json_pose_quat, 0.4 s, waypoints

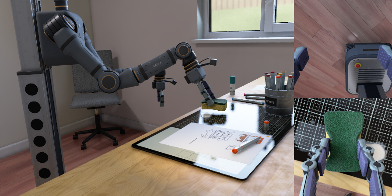R 670 -340 806, 44 -25 -86, -50 -87 0, 43. L 532 217 649, 0 0 -100, 0 -100 0, 106. Camera 328 -1429 1109, 7 97 -24, 99 -9 -6
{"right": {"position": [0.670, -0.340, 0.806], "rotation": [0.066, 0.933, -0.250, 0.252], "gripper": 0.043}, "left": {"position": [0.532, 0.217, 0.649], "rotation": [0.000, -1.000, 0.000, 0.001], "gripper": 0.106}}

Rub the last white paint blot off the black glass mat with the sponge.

{"right": {"position": [0.632, -0.378, 0.797], "rotation": [0.067, 0.933, -0.249, 0.251], "gripper": 0.042}, "left": {"position": [0.532, 0.217, 0.650], "rotation": [0.001, -1.000, -0.001, 0.001]}}
